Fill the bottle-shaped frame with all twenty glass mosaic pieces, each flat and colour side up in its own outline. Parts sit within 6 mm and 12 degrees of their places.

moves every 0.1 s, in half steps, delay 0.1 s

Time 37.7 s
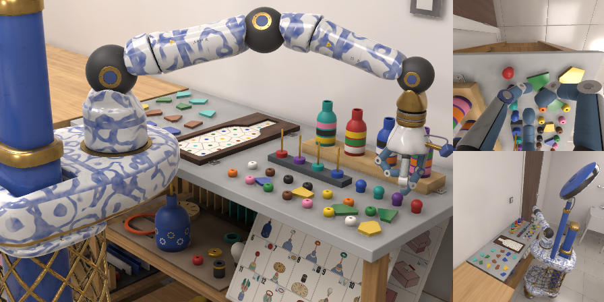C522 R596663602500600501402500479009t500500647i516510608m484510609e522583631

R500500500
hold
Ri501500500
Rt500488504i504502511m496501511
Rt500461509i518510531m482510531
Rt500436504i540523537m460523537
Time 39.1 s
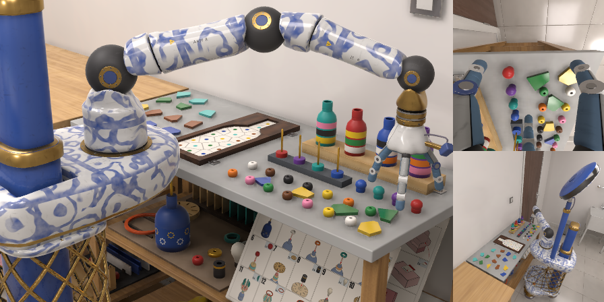C522 R596663602500600501402500479142t500419647i570540647m430541647e522583631

R462454544500482500500t500510500i490494500m509495500
R443434569500472500500t500507500i490494500m509495500
R426428587500466500500t500505500i490494500m509495500
R419434596500462500500t500505500i490494500m509495500
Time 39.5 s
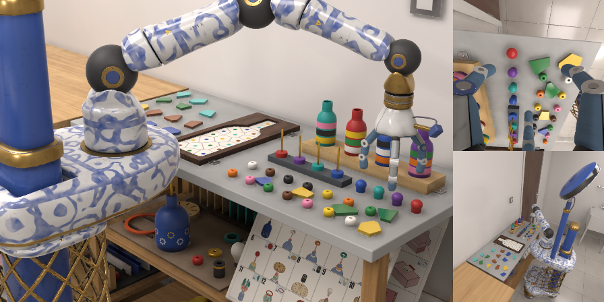C522 R589654611500600501406500467117t500433647i557533647m442534647e516569640

R417456600500460502500t500506500i490494500m509495500
R417480600500460502500t500507500i490494500m509495500
R417494600500460502500t500508499i490494499m509495499
R415498600500460502500t500508500i490494495m509494499
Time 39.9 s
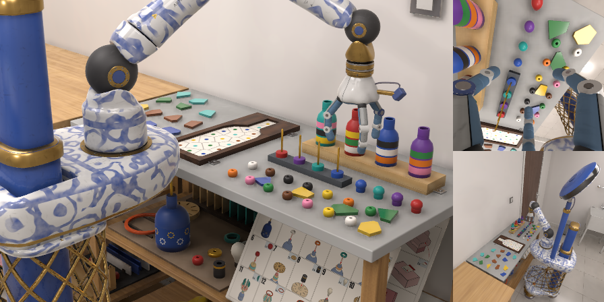C522 R572644632501600501419501441094t500441647i545526647m453527647e499549654

R415500600500460502500t500508500i489494491m510494495
R417500598500460502500t500508500i489494487m510494491
R419500598500460502500t500509498i496498494m511494487
R417500598500460502500t500511493i497498495m504498494
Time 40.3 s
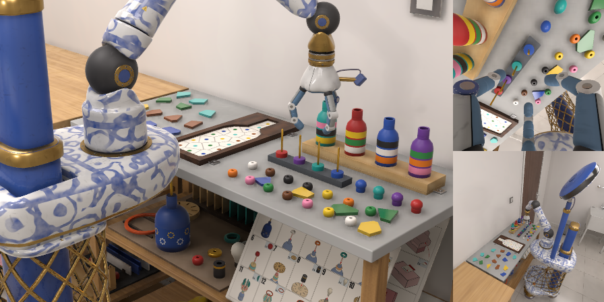C522 R554644653501600500440501420067t500451647i531518638m466520642e484539660

R417498598500460502500t500512490i498499498m503498495
R419498596500460502500t500511489i500501500m499500500
R419500598500462500500t500511496i492496495m509495494
R417500598500462500500t500498501i499500499m501499498
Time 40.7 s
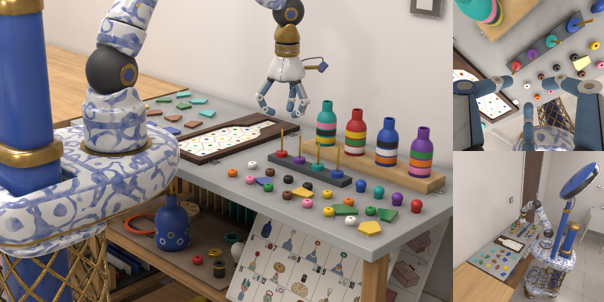C522 R536644675500600500466500406050t500466637i528516634m471516634e471533663

R417500596500460502500t500499499m500500499
R419500596502460502500t500503497i497498499m503498499
R419500598502462502500t500511496i488493494m512493494
R417500598502462500500t500500498i502501501m499501501
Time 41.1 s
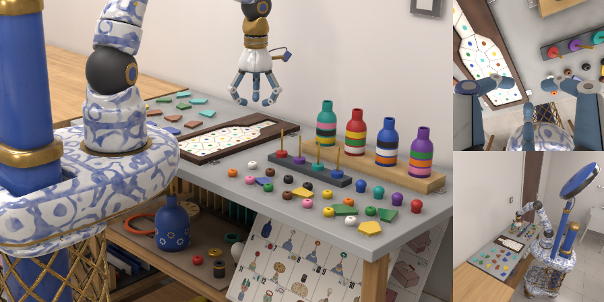C522 R519644696500600500495500400044t500468635i525515632m474515632e462531666

R417500598500460500500t500498499i504502502m496503502
R419500596500460502500t500495500i508504504m492505504
R419500598502460502500t500498500i504502501m496502501
R419500598502460500500
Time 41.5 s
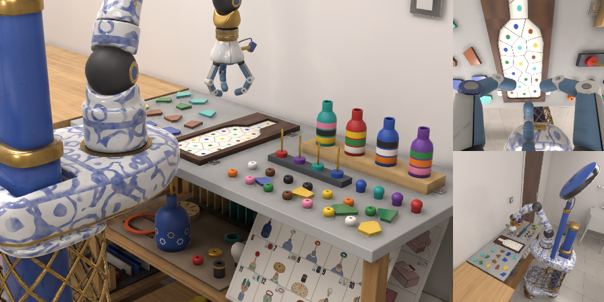C522 R501644717500600499524499403043t500470633i525514632m475515632e455532672

R419502596502462500500
R417508598500462500500
R417522598500460500500
R417538598502460502500
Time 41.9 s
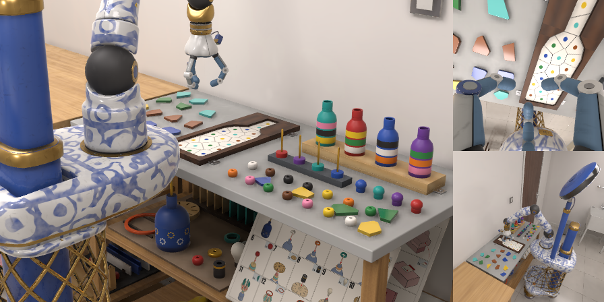C522 R484645739501600499551499414046t500469633i527516633m473515632e450537680

R419548598502460502500
R421554597502460500500
R421556597502462500500
R421556595504462501500
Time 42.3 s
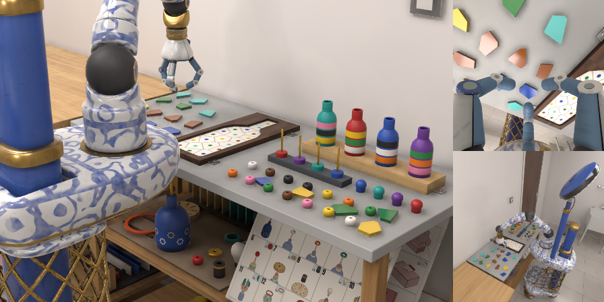C522 R466654760500600499575499433046t500469633i527516633m473515632e445549694

R431556584504466501500
R447554568502474500500
R469552540502484500500
R488548519
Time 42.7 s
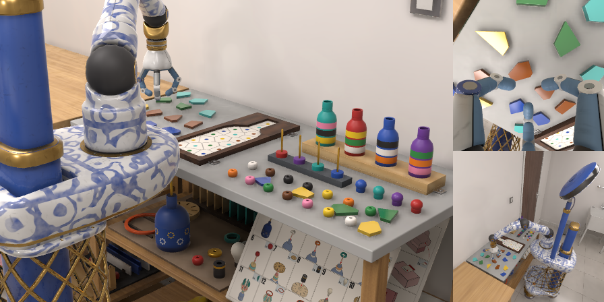C522 R451666778501600499589499454046t500469633i527516633m473515632e441567707

R499532506
R502518500
R502506500
hold
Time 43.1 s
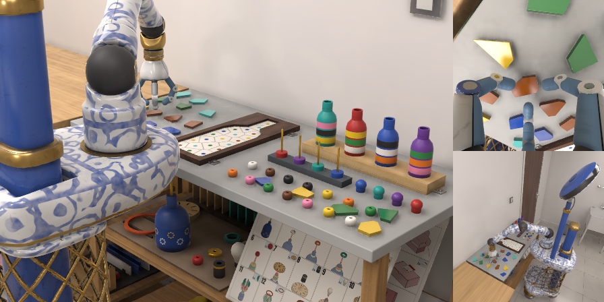C522 R450674781501600500590499456046t500469633i527516633m473515632e440573709

hold
R500500498
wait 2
R501506496500498502500
R499514494
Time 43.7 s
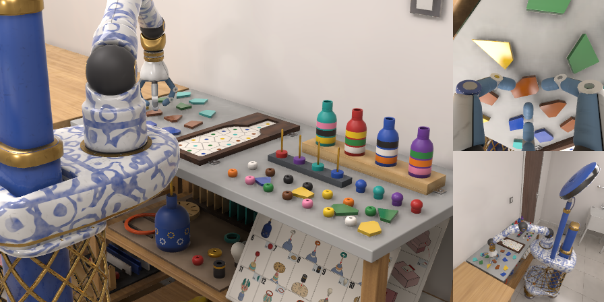C522 R450674780501600500590500456046t500469633i527516633m473515632e440573709

R499520494
R498524498
R500520498
R500514500
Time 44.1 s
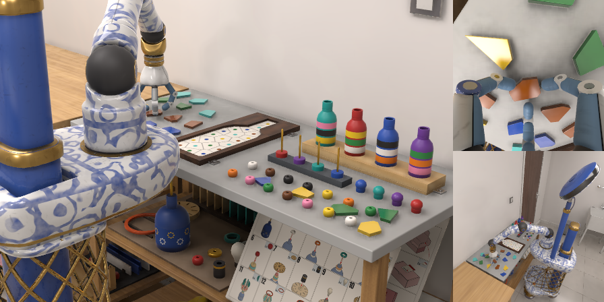C522 R449678779500600500590500457046t500469633i527516633m473515632e441574710

hold
hold
Rt500501500i498499501m502499501
Rt500504500i496498501m504498501
Rm504498500
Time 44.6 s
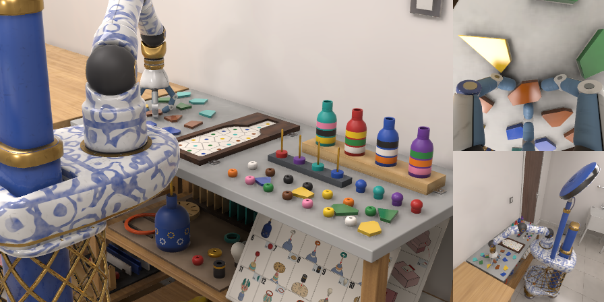C522 R449680779500600500590500457045t500469633i526515632m474515633e441575710

Rt500503500i496497500m505497500
Rt500505500i496497500m505497500
Rt500501499i499499499m501499499
Rt500502498i497498498m503498498
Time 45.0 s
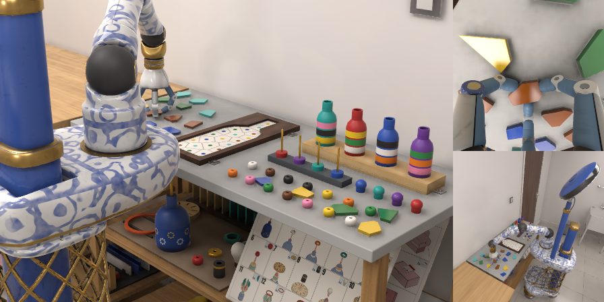C522 R449680779500600500590500457037t500473633i523514633m478513633e441575710

hold
R500494500
R500486500
R500480498
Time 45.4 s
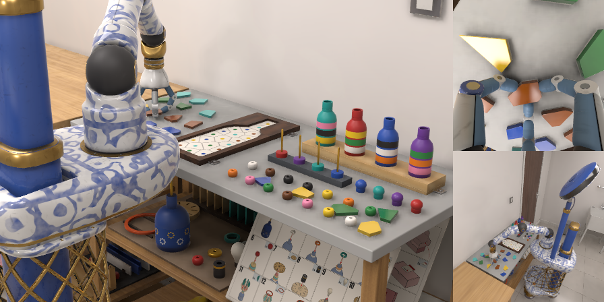C522 R449679780500600500590500457037t500473632i523513632m478513632e441575710

R500476498
R503466494499492504500
R506458485501480506500
R513468465503454506500
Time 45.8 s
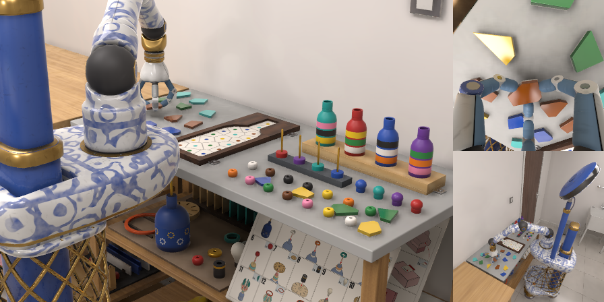C522 R450673779498600500592502461037t500473632i523513632m478513632e441571709

R517484448503426506500
R521496434503408504500
R522498426505398505500
R522498424505394505500
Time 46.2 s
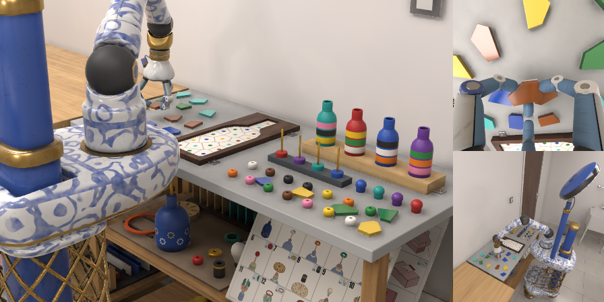C522 R453670767494600501599506516037t500473632i523513632m478513632e449560702

R524498424507394505500
R524500424507394505500
R524500424510394503500
R524500426510394503500
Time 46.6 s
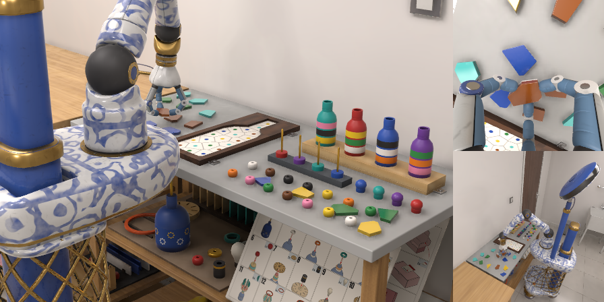C522 R458670750491600501557505582037t500473632i523513632m478513632e460551693

R522500426510394503500
R522500424511394506500
R524500424511394506500e566490444
R524502424512394504500e566494444
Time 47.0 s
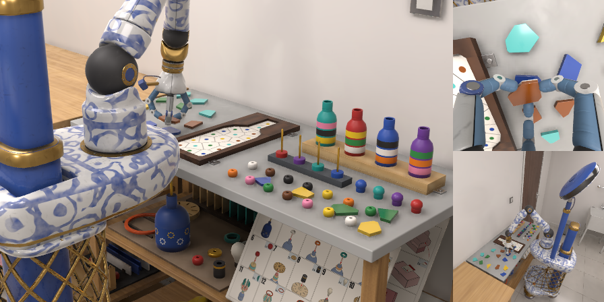C522 R462670734487599501483496598037t500473632i523513632m478513632e472546683

R524504424514396504500
R522506426516396504500
R522508426516396504500
R521508430514404504500
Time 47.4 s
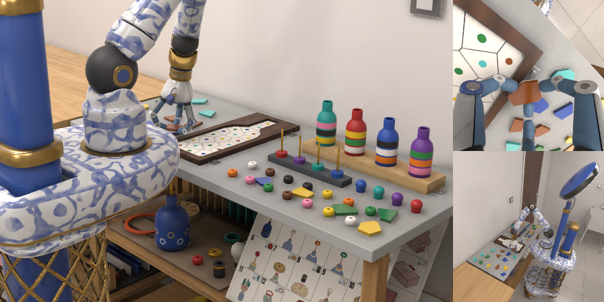C522 R467671718484599501419486556037t500473632i523513632m478513632e485545670

R518508438514416504500
R513506459510442503500
R507504479504468501500
R501502492500488500500
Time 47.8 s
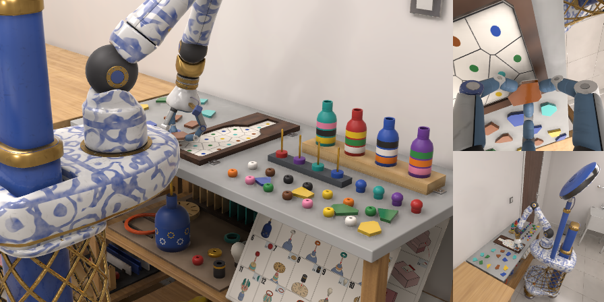C522 R470673707481598501402481506037t500473632i523513632m478513632e495547659

R500500498
R502498500500500500500
hold
R500500500
R502500500
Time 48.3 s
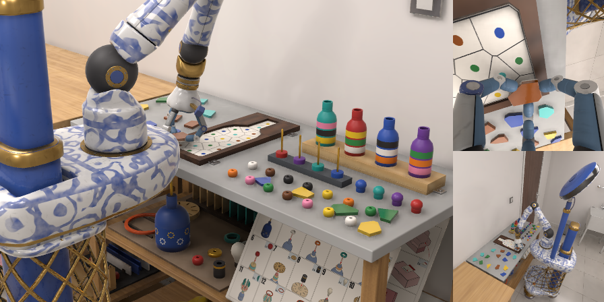C522 R470673706482598501402482503037t500473632i523513632m478513632e495547658

R506500503
R504504502
R502506500
R500510500
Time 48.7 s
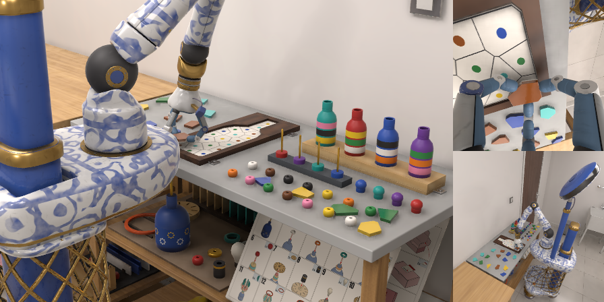C522 R471674707481598501402481503037t500473632i523513632m478513632e496548658

R500512500500500498500
R500510500
hold
R500502500
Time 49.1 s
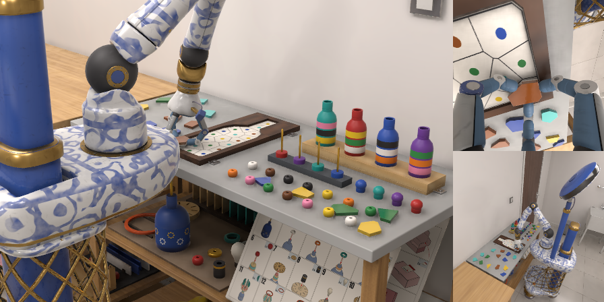C522 R471676707482598501402482503037t500473632i523513632m478513632e496549660

Rt500502500m502497499
hold
hold
Rt500501499i499500499m501499499
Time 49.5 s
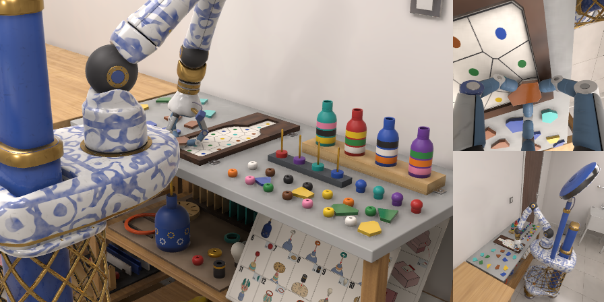C522 R471676707482598501402482503037t500472633i523513632m477512632e496549661

R500500500500502500500t500500499i501500500m500501500
Rt500499499i501501500
Rt500498500i502501500m499501500
R500498500t500498500i502501500m498501500
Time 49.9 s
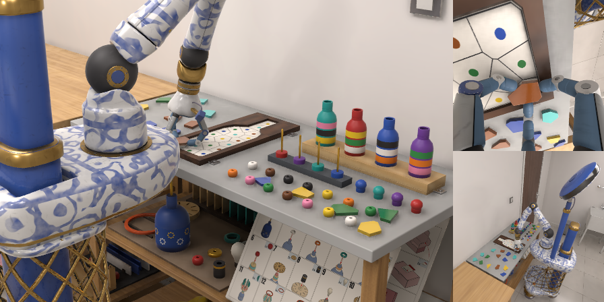C522 R471676707482598501402482504039t500471632i524514632m477513632e496549661

hold
R496498499m498501500
R492500501
R490500501i501500500m499501500
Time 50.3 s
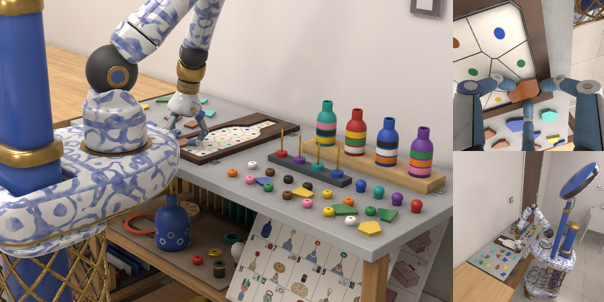C522 R470676707482598501402482504043t500470632i525515632m475514632e496549661

R494498501
R498492500
R500486500
R500484500
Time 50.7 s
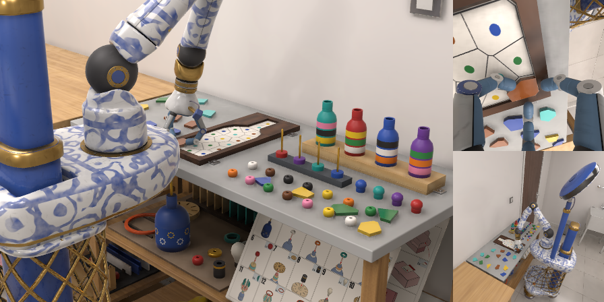C522 R469675707482598501402482504044t500469632i526515632m474515633e495548661

R500484500
R497482506499504496500
R490480519497512492500
R474486545495530489500
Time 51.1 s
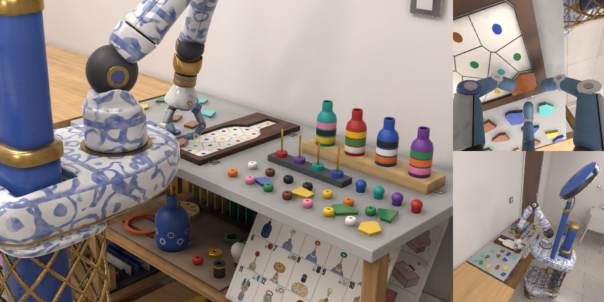C522 R469671708485599500401485506044t500469632i526515632m474515633e493545659

R459496571494548487500
R448502594493562489500
R442504605495572491500
R440506607495576491500
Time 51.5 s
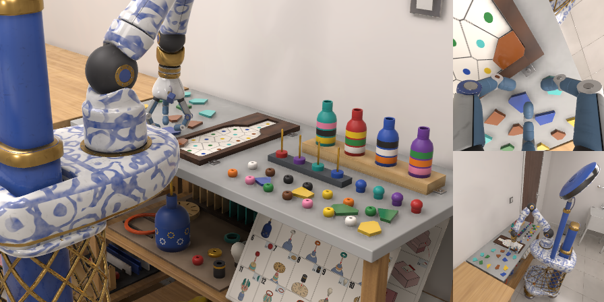C522 R460670725492600500410493543044t500469632i526515632m474515633e481544673

R440506607497574492500
R445506600499568492500
R453506587501560492500
R469504556501540494500
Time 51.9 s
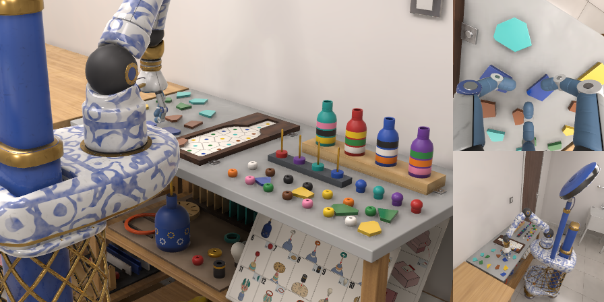C522 R448672747498600499444500583044t500469632i526515632m474515633e466551690

R482502530502522498500
hold
R500500502502502500500
hold
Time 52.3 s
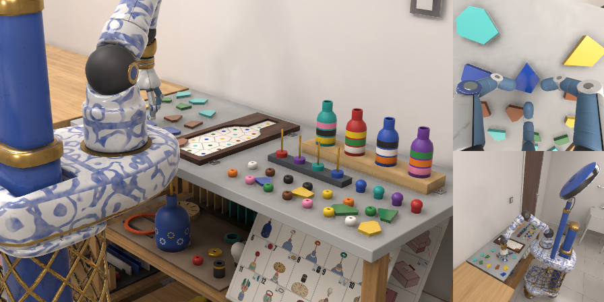C522 R445672753500600500457500590044t500469632i526515632m474515633e460554696

hold
R500506498t500497502i503502503m496502503
R498514498t500496504i504503504
R498520498m496502503
R498524498
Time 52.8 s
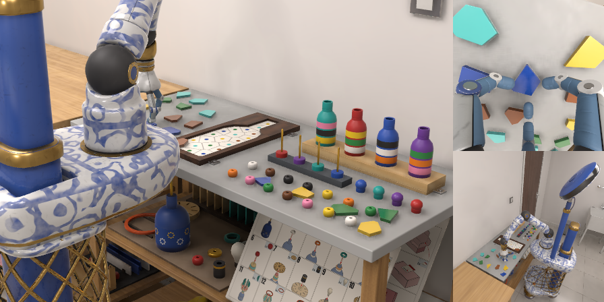C522 R445675752500600500457500590051t500466635i529517635m471517635e460555696

R500520500
R500512500
R500506500
hold
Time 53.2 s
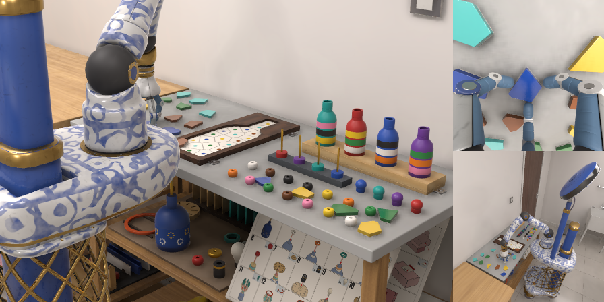C522 R445678752500600500457500590053t500466636i530517636m470517636e460557698

hold
hold
R500502500t500506496i496498496m504498496
R500504500
R500504500i496498497m504498497
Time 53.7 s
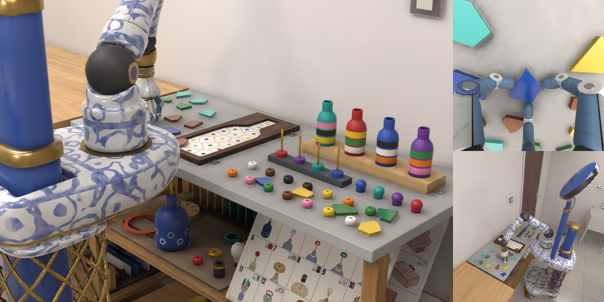C522 R445679752500600500457500590048t500469634i528516634m472516634e460557698

R500504500t500501499i497498499m504498499
Rt500495502i500499500m501500500
Rt500498502i497498499m503498499
hold
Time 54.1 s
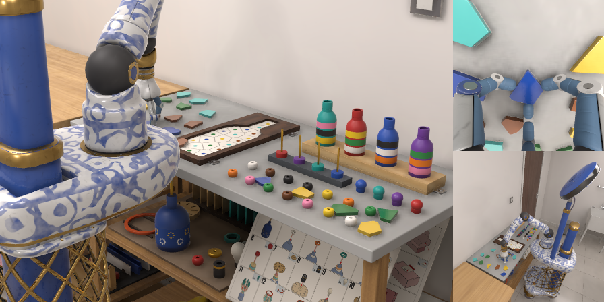C522 R445679753500600500457500590046t500468634i526515632m474515633e460558698

hold
R500494498m503499499
R500486498
R500480500
